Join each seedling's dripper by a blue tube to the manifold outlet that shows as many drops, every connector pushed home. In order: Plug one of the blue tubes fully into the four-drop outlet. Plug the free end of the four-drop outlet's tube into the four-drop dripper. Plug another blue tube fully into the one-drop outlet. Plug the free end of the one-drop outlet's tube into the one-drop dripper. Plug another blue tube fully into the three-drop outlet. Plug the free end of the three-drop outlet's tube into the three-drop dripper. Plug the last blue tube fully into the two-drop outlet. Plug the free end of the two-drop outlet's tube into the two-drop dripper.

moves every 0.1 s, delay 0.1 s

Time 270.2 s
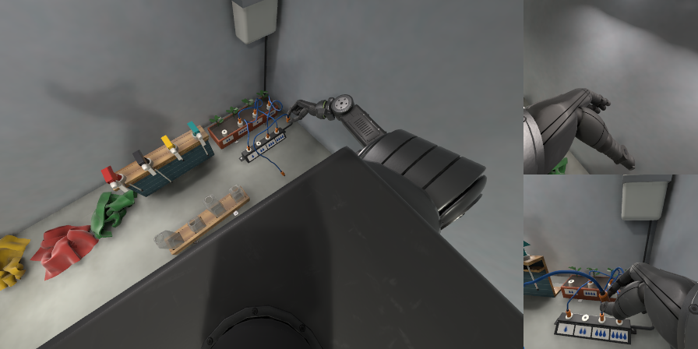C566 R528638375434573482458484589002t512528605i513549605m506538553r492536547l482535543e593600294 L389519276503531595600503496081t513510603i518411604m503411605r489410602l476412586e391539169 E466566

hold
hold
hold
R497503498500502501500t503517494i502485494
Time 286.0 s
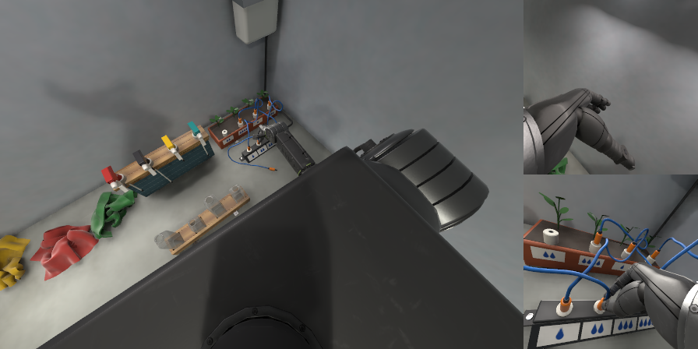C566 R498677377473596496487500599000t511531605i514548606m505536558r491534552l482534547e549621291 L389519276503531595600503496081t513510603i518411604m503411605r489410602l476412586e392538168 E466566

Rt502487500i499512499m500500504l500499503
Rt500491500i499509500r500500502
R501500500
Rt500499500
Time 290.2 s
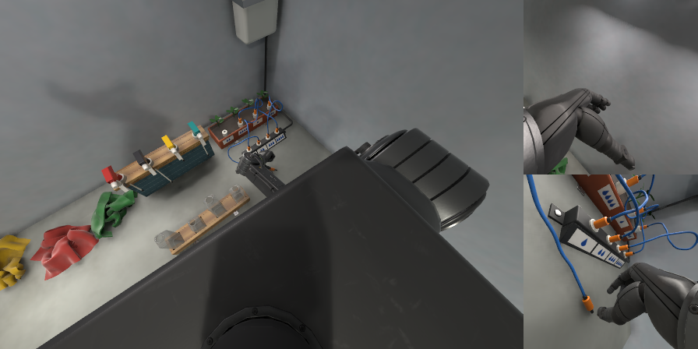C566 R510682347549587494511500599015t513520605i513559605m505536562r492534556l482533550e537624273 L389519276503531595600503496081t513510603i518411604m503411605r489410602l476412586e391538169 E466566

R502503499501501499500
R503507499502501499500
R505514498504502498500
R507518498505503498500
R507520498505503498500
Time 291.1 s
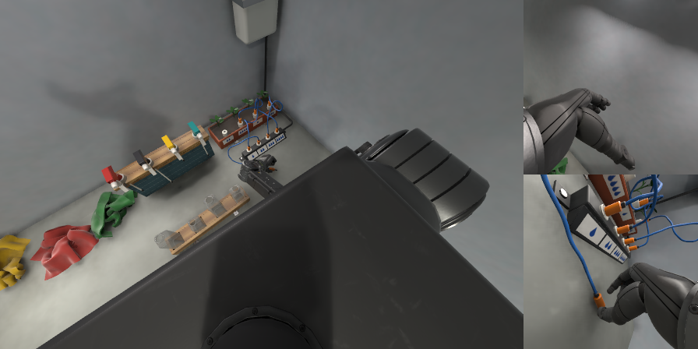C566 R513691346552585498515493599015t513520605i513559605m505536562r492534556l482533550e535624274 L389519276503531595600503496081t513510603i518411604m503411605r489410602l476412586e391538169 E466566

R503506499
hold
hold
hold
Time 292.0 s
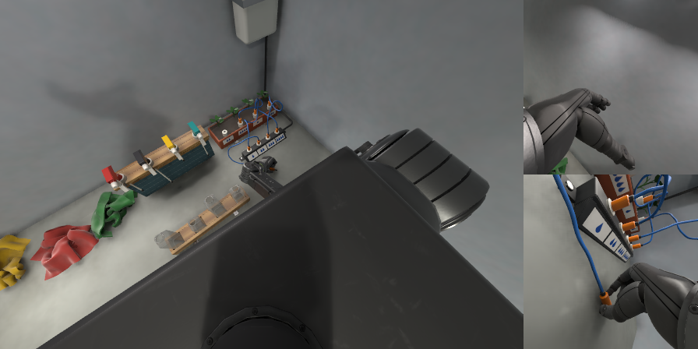C566 R513693346552585498516493599007t511525605i513553606m505536562r492534556l482533550e535624275 L389519276503531595600503496081t513510603i518411604m503410605r489410602l476412586e391538169 E466566

Rt501505500i500494500
Rt501506500i500494500
Rt502505498i501495498r500500499
Rt503511496i502489496m500500498r500500498l501500499
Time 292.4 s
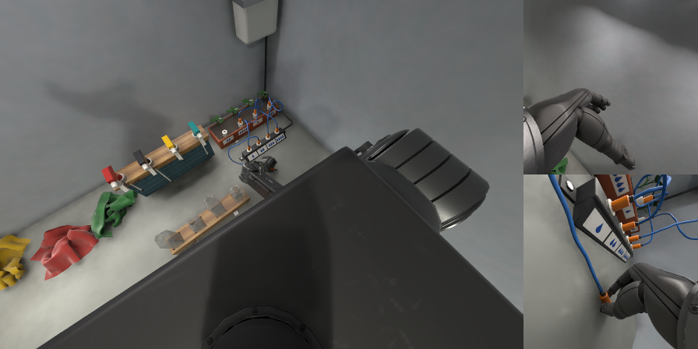C566 R513693346552585498516493599003t511527605i513550606m505536562r492534556l482533550e535624275 L389519276503531595600503496081t513510603i518411604m503411605r489410602l476412586e391538169 E466566

R502501500t503515494i503486494m500500497r500500497l501500498
Rt502510497i501492497
Rt502507498i501494498m500500497r500500498l501500498
Rt502508498i500493497r500500498l500500498
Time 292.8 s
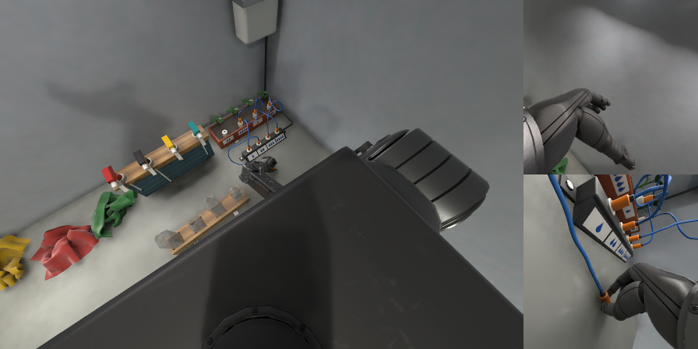C566 R513693346552585498516493599002t511528604i513550606m505537559r492534553l483533548e535624275 L389519276503531595600503496081t513510603i518411604m503411605r489410602l476412586e391538169 E466566

Rt502507498m500500497r500500498
R501499500r500500498l500500498
R501496499i501493498m500500497r500500498
R501492499r500501498l500501498
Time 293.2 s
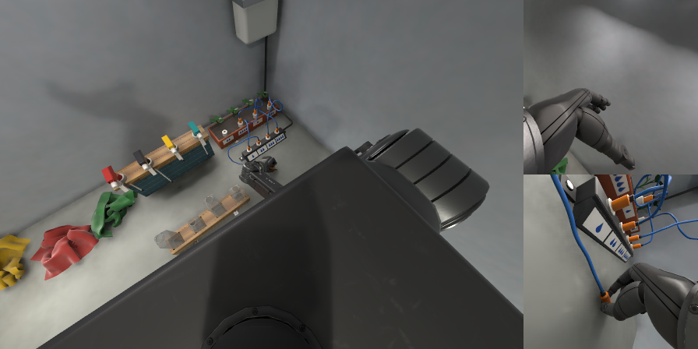C566 R513693346552585498516493599002t512528604i513550605m505537556r492534550l482533545e535624275 L389519276503531595600503496081t513510603i518411604m503411605r489410602l476412586e391538169 E466566

R501486499m500501498
R501484500
R501486500r500501499l500501499
R502491500
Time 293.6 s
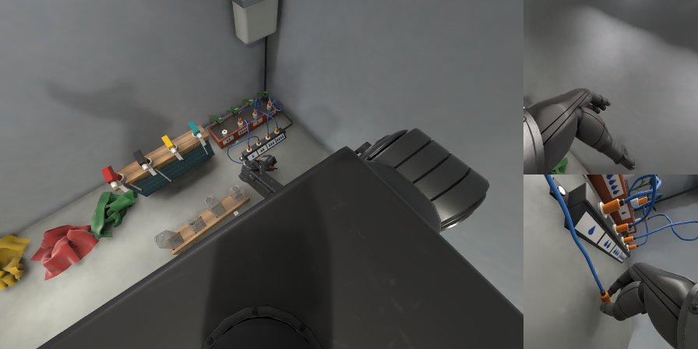C566 R513689346552586498516493599003t512528604i513550605m505538554r492534549l482534544e536624273 L389519276503531595600503496081t513510603i518411604m503411605r489410602l476412586e391538169 E466566

R502495500
hold
R501499500
hold
hold
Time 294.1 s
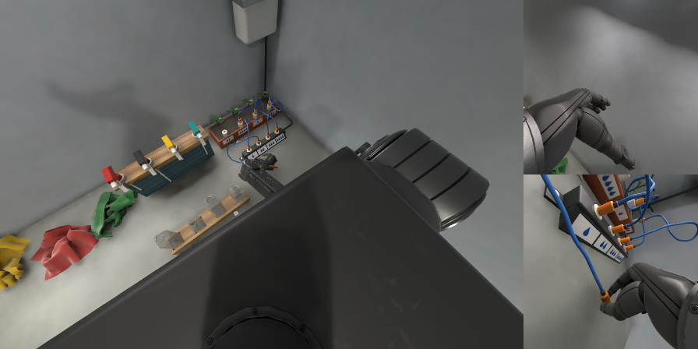C566 R513687346552585498516493599003t512528604i513550605m505538554r492535548l482534543e537624272 L389519276503531595600503496081t513510603i518411604m503411605r489410602l476412586e391538169 E466566

R501497500501499502500t501511497i502489496
R502494500503497504500t501513496i502487495m500500499r499501499
R502487501505495509500
R502481502507493514500t502513496
R502475502507492518500
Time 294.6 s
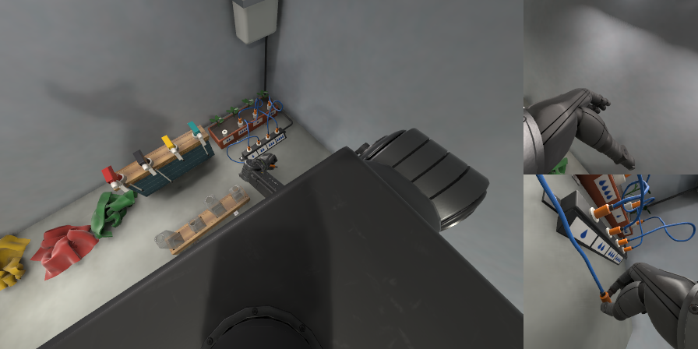C566 R513686346548587501513491599002t511528604i513549605m505538553r491536548l482535543e540624271 L389519276503531595600503496081t513510603i518411604m503410605r489410602l476412586e392538168 E466566

R501472503508491520500t503516494i503485494r500500499e540498487
R498470505508492521500t503519493i503482493e546496498
R495468506508493522500t504521492i504479491e549493508
R491467507508495523500t504523490i504477489e539493507
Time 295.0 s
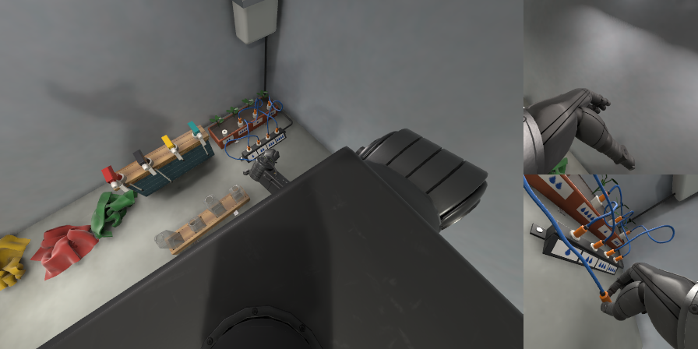C566 R512675348525596515506483598002t511529604i513549605m505538553r491536547l482535543e555623267 L389519276503531595600503496081t513510603i518411604m503410605r489410602l476412586e391539169 E466566

R488465508507497523500t504526488i505475487e527494503
R483464510507499524500t505527487i506474486
R479462513506502523500t504524489i504476488m500500499l500501499
R472464515505504523500t506525489i505475487e496501511
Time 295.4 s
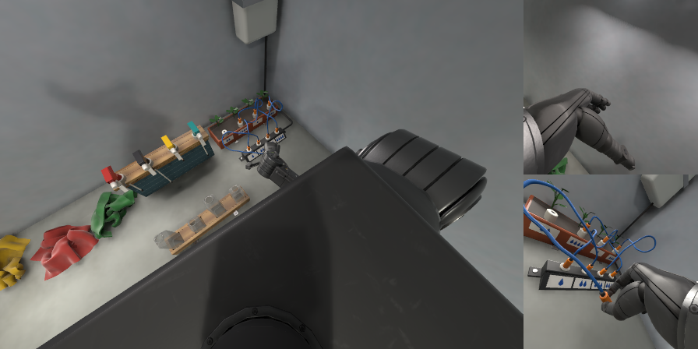C566 R506664351498597523508477597001t510530604i513549605m505538553r491536547l482535543e562622268 L389519276503531595600503496081t513510603i518411604m503411605r489410602l476412586e391539169 E466566

R468466518504506522500t505523491i504477489e491502518
R464470520503507521500t505520492i504479491e488502526
R462474522503508520500t505523490i504477489e480503527
R460480524502508520500t506526488i505475487e478502530
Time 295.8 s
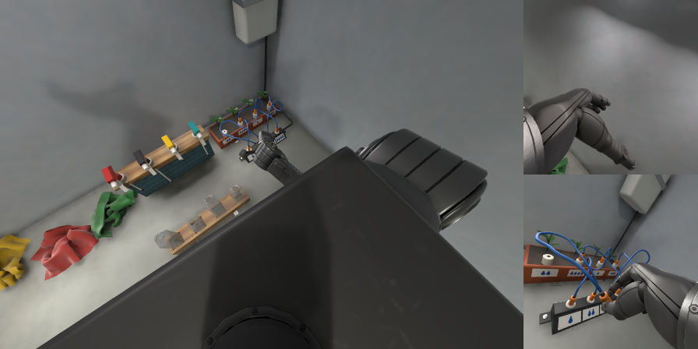C566 R494653358476593528521477595001t511529604i513549605m505538552r491536547l481535542e558623275 L389519276503531595600503496081t513510603i518411604m503411605r489410602l476412586e391539169 E466566

R459485525501507520500t506527487i506473485e475501529
R458491526501506520500e477498532
R458496528500504521500e476497531
R460503529500502522500e480495532
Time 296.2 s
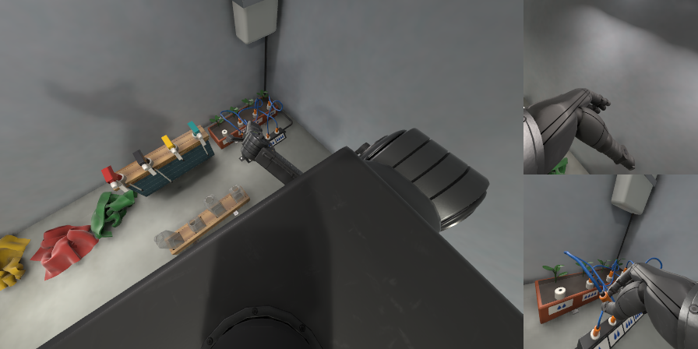C566 R480648366458585532533481592001t511529604i513549605m505538552r491536547l481535542e549623285 L389519276503531595600503496081t513510603i518411604m503411605r489410602l476412586e391538169 E466566

R461509530500500523500e480494529
R465516531501497523500e480494525
R468522530501495522500e481492524
R474526527501493520500e483492524
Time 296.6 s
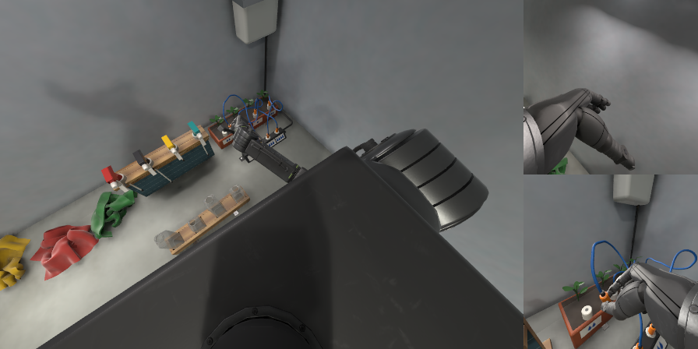C566 R466651377438571532537490592001t511529604i513549605m505538552r491536547l481535542e542620294 L389519276503531595600503496081t513510603i518411604m503411605r489410602l476412586e391538169 E466566

R480527522501493517500e483492520
R487526517500493513500
R492523511500494510500
R496518506
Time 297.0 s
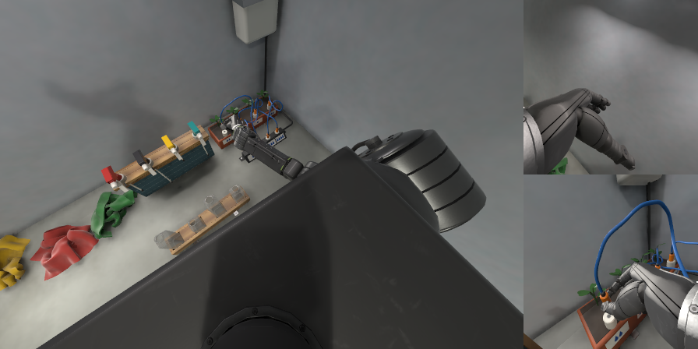C566 R458659384423558527531496595001t511529604i513549605m505538552r491536547l481535542e537618300 L389519276503531595600503496081t513510603i518411604m503411605r489410602l476412586e391539168 E466566

R499513502500497503500
hold
Rt506520492i504481491
R501500500t505512496i502488495
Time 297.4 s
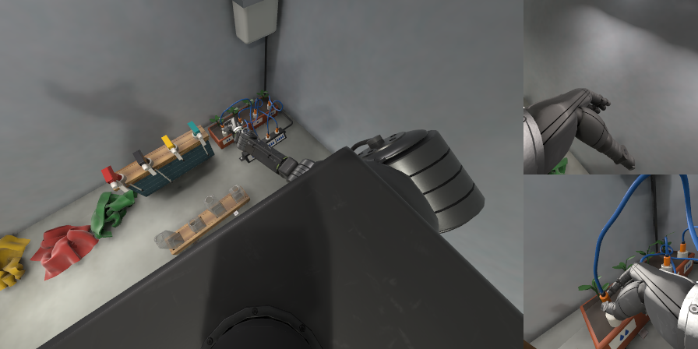C566 R457663385420555525528497596001t511529604i513549605m505538552r491536547l481535542e534618300 L389519276503531595600503496081t513510603i518411604m503411605r489410602l476412586e391538169 E466566

hold
Rt503512496
Rt501513496
hold
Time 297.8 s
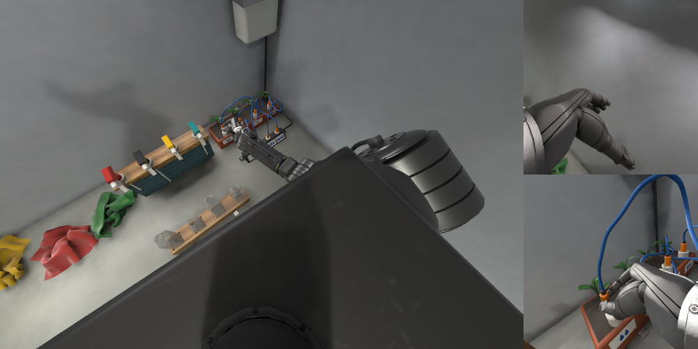C566 R457663385420555525528497596002t514529604i513549605m505538552r491536547l481535542e534618300 L389519276503531595600503496081t513510603i518411604m503411605r489410602l476412586e391538169 E466566

hold
hold
hold
hold
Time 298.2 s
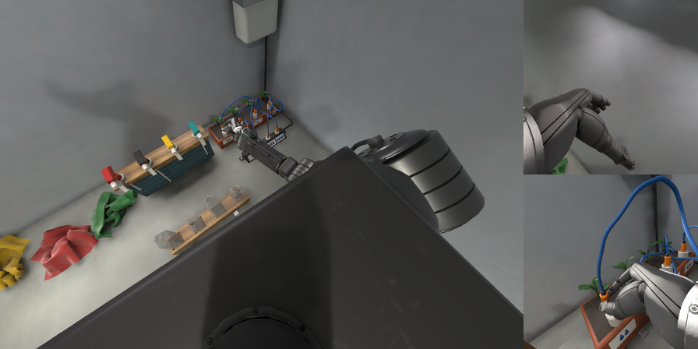C566 R457663385420555525528497596002t513528605i513549605m505538552r491536547l481535542e534618300 L389519276503531595600503496081t513510603i518411604m503411605r489410602l476412586e391538169 E466566

hold
hold
R502500500
R503502501
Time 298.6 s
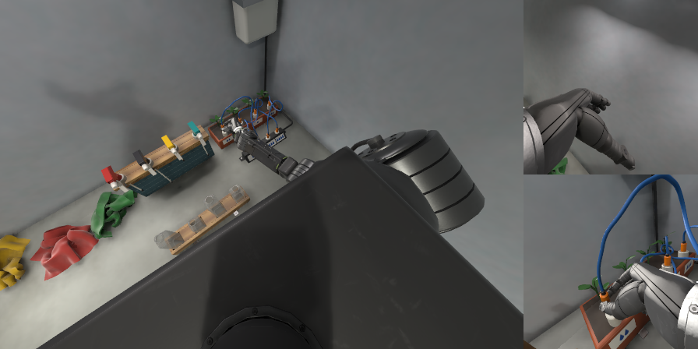C566 R457663385420555525528497596002t513528605i513549605m505538552r491536547l481535542e534618300 L389519276503531595600503496081t513510603i518411604m503411605r489410602l476412586e391538169 E466566

R503503501t500513496
R503504501
R503504501
hold
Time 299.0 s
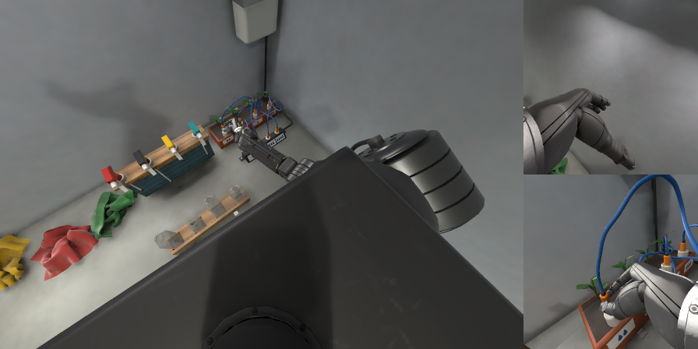C566 R457664386420555525528497596002t512528605i513549605m505538552r491536547l481535542e534618300 L389519276503531595600503496081t513510603i518411604m503411605r489410602l476412586e391538169 E466566

hold
hold
hold
hold
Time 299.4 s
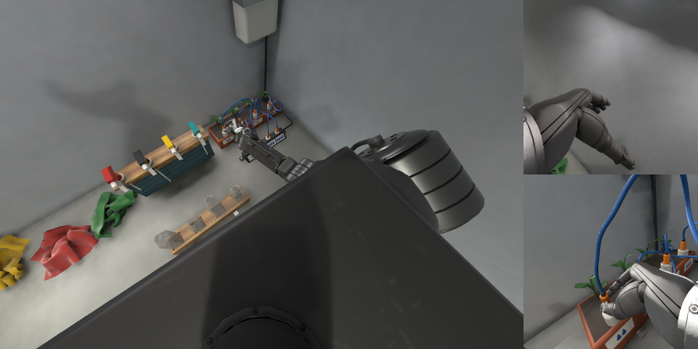C566 R457665386420555525528497596002t512528605i513549605m505538552r491536547l481535542e533618300 L389519276503531595600503496081t513510603i518411604m503411605r489410602l476412586e391538169 E466566

hold
R501500499
R500500498
hold
R500499498
hold
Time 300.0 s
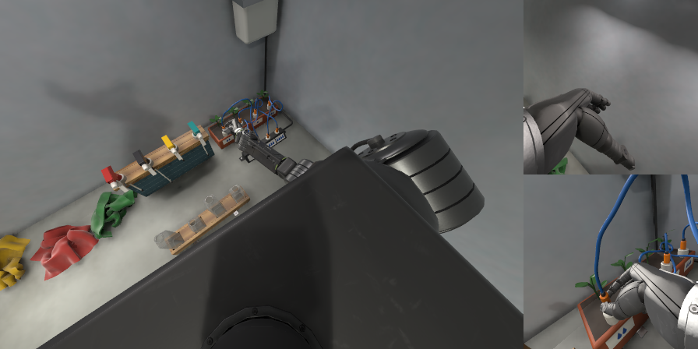C566 R457665385420555525528497596002t512528605i513549605m505538552r491536547l481535542e533618300 L389519276503531595600503496081t513510603i518411604m503411605r489410602l476412586e391538169 E466566

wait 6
R501500499
R501501499
R501502499
R502502499
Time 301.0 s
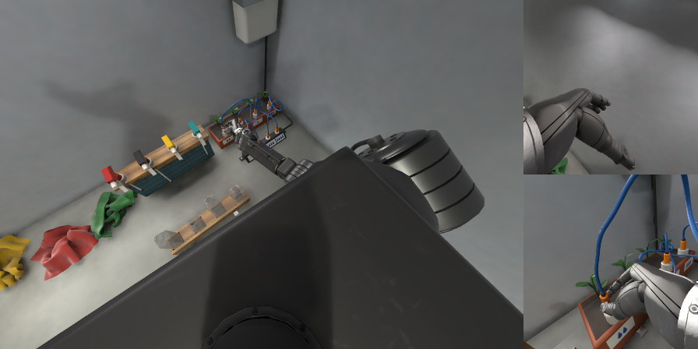C566 R457666385420555525528497596002t512528605i513549605m505538552r491536547l481535542e532618299 L389519276503531595600503496081t513510603i518411604m503411605r489410602l476412586e391538169 E466566

hold
hold
R501500500
hold
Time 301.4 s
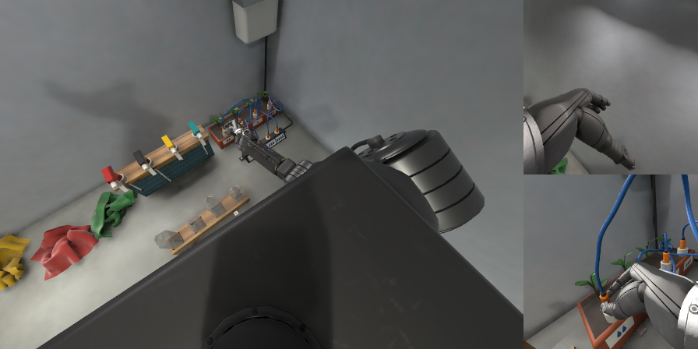C566 R457666385420555525528497596002t512528605i513549605m505538552r491536547l481535542e532618299 L389519276503531595600503496081t513510603i518411604m503411605r489410602l476412586e391539169 E466566

hold
Rt502514495i502489496
hold
hold
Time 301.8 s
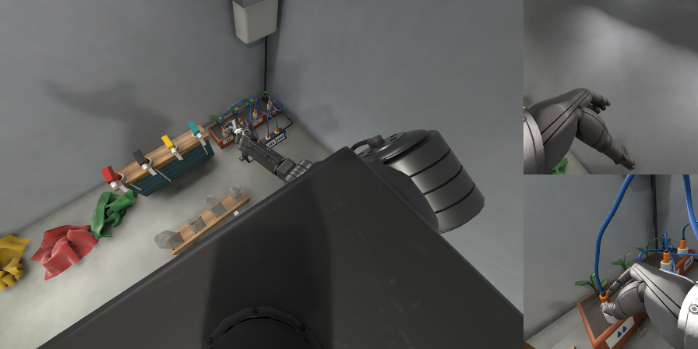C566 R457666385420555525528497596002t512528604i513549605m505538552r491536547l481535542e532618299 L389519276503531595600503496081t513510603i518411604m503411605r489410602l476412586e391539169 E466566

hold
hold
hold
R501501500t501515495i502487496
R501502500i502487495
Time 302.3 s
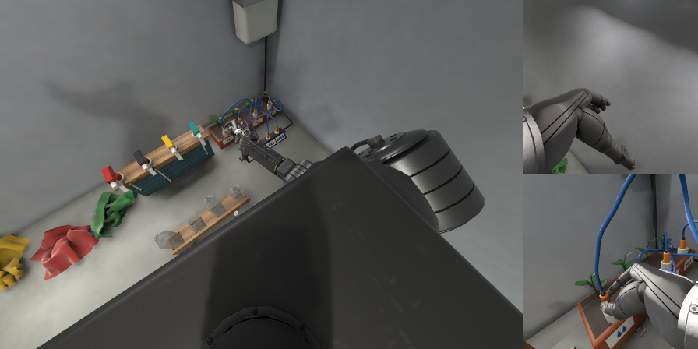C566 R457666385420555525528497596002t512529604i514550605m505538552r491536547l481535542e532618299 L389519276503531595600503496081t513510603i518411604m503411605r489410602l476412586e391539169 E466566

R501504500i502486495
R501505500t502518493i503483493
R501506500t502521491i503480491
R501507500t502524489i503477489
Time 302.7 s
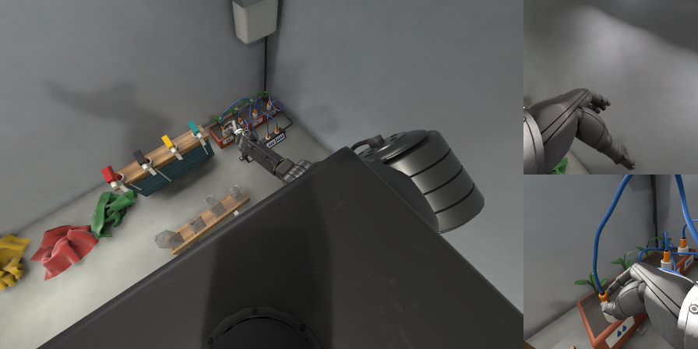C566 R457667385420555525528497596001t513529604i517549605m505538552r491536547l481535542e530618299 L389519276503531595600503496081t513510603i518411604m503411605r489410602l476412586e391539169 E466566

R501506501t501526488i501475487
Rt502528486i503472484
Rt503529485i505471483
hold
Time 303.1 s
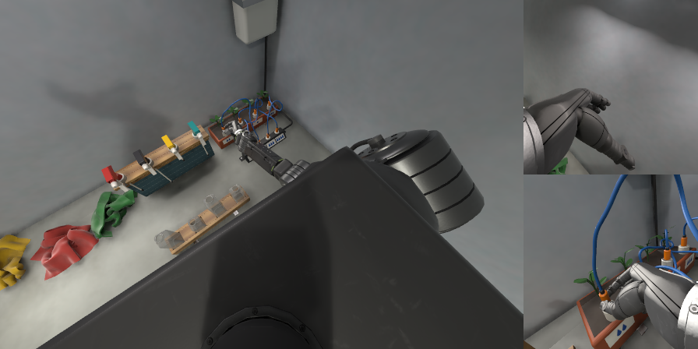C566 R457668386420554525528497596001t513530604i514549605m505538552r491536547l481535542e529618299 L389519276503531595600503496081t513510603i518411604m503411605r489410602l476412586e391539169 E466566

Rt502529485
hold
hold
R501500500
R501498500t501523490i504477489
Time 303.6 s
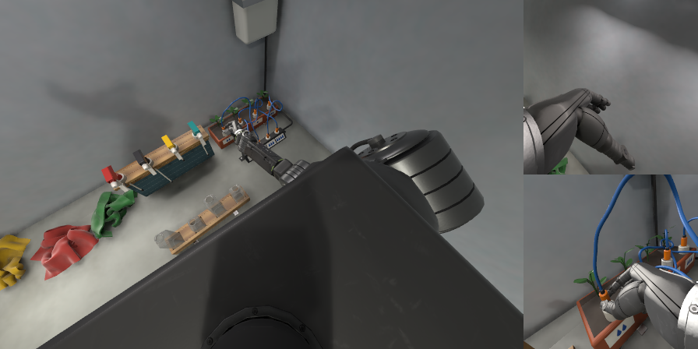C566 R457668386420554525528497596001t513530604i514549605m505538552r491536547l481535542e529618299 L389519276503531595600503496081t513510603i518411604m503411605r489410602l476412586e391539169 E466566

Rt500508497i501492497
Rt501500500i500501500
Rt501499500
Rt501499500i500501500
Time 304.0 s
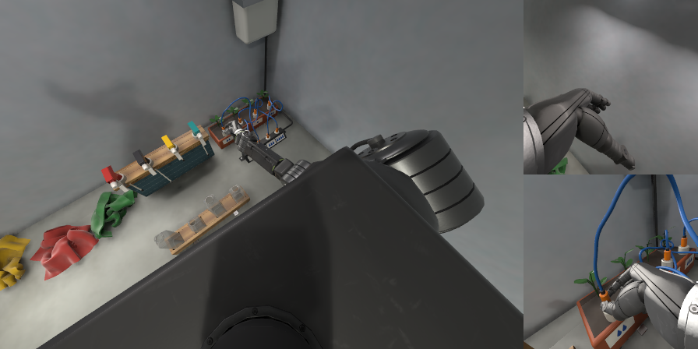C566 R457668385420555525528497596003t513528604i514551605m505538552r491536547l481535542e530618299 L389519276503531595600503496081t513510603i518411604m503411605r489410602l476412586e391539169 E466566

Rt500498500i500502500
Rt500494500i500505500m500500502r500499501l500499501
Rt500493500i500507500m500498503l501497502
Ri500504500m500499507r500499505l500499503
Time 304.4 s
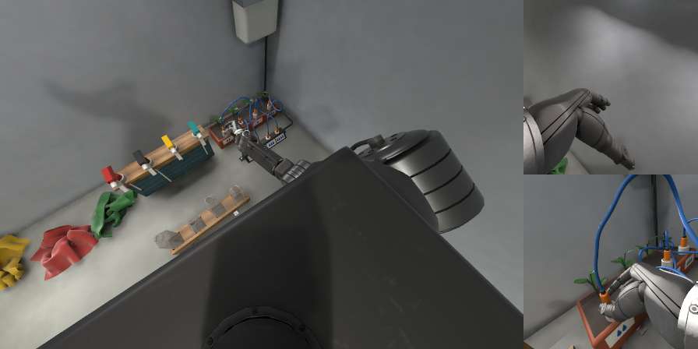C566 R457668385420555525528497596011t513523604i513556605m505537554r491535548l481534543e530618299 L389519276503531595600503496081t513510603i518411604m503410605r489410602l476412586e391539169 E466566

Ri499502500m500499506r500499504l501499505
Rm500500505
R502497500m500500504r500498503
R502494500m500500502r500499503
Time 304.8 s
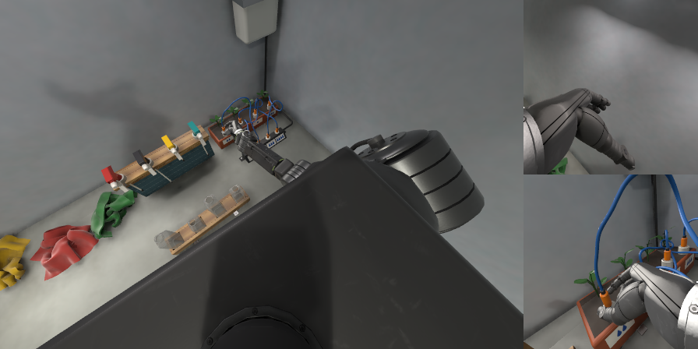C566 R457668385420555525528497596014t513520604i513558605m505536561r491534552l482533548e530618299 L389519276503531595600503496081t513510603i518411604m503410605r489410602l476412586e391538169 E466566

R502489500500501498500r500500502l500500501
R502486499501501496500m500501501l500500501
R501487499502501490500r500501501l500500501
R501491499504500484500l500500501e507497509
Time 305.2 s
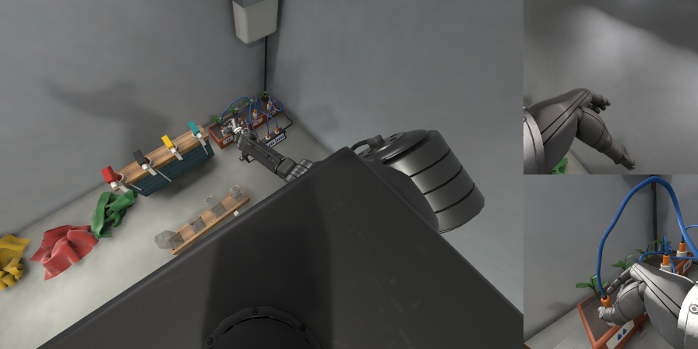C566 R457664385423558526529495596014t513520604i513558605m505536562r492534554l482533549e534618300 L389519276503531595600503496081t513510603i518411604m503411605r489410602l476412586e391538169 E466566

R500493500504499479500r500500501
R500495500504497477500
R500494501502494478500
R500495501500491479500
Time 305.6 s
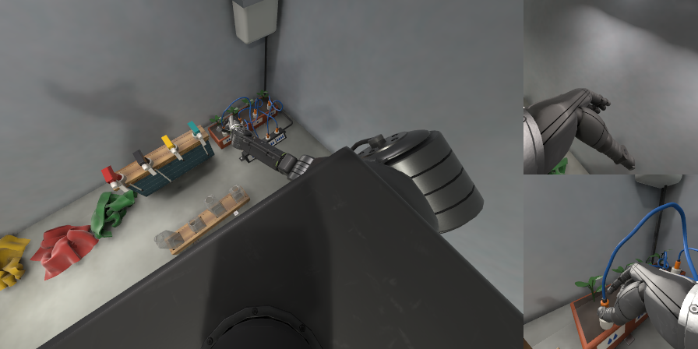C566 R457663385439574527524484596014t513520604i513558605m505537562r492534555l482533550e535616304 L389519276503531595600503496081t513510603i518411604m503411605r489410602l476412586e391539169 E466566

R501495501497489480500
R501495502494488481500
R501496502492487482500
R501496502490487483500
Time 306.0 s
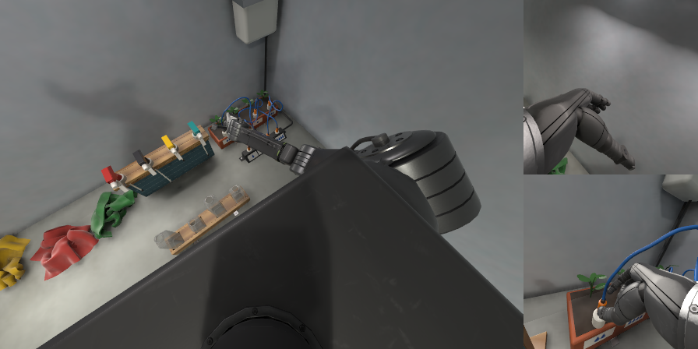C566 R458662386452586518510485598014t513520604i513558605m505537562r492534555l482533550e536613310 L389519276503531595600503496081t513510603i518411604m503411605r489410602l476412586e391539169 E466566

R501496502490487484500
R501496501490488486500
R501497501492491489500
R501497500494494492500
